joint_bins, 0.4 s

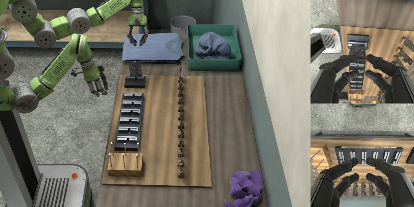R joints -30 -37 90 76 57 -155 2, 417 -39 244, 26 0 -96, 0 100 0, 14, tips 18 -15 147, 18 15 146, -18 15 146, -18 -15 146. L joints 22 21 67 26 120 165 -90, 564 331 248, 0 -25 -97, 100 0 0, 14, tips 18 15 146, 18 -15 146, -18 -14 146, -18 14 146. Torso joints 785. Base. Camera 671 -1348 1369, -1 74 -68, 100 0 -2

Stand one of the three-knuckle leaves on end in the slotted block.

127 123 130 132 128 127 129 29 128 128 128 128 128 128 128 128 128 128 128 128 128 123 136 127 127 130 126 29 128 128 128 128 128 128 128 128 128 128 128 128 128 197 158 122
